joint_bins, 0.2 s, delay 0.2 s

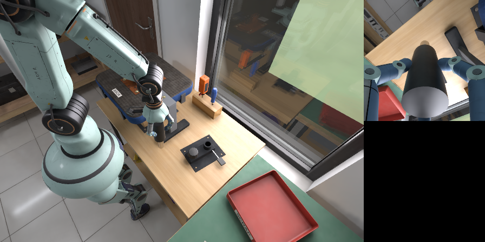R joints 39 -1 137 5 41 -67, 235 -184 286, 0 1 -100, 91 42 1, 43, tips 0 -29 146, 26 15 146, -26 15 146. Torso joints 316. Base. Camera 12 -586 916, 40 46 -79, 75 -66 0

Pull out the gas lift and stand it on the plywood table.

143 151 129 133 105 114 50 128 128 128 128 128 128 128 128 128 128 128 128 128
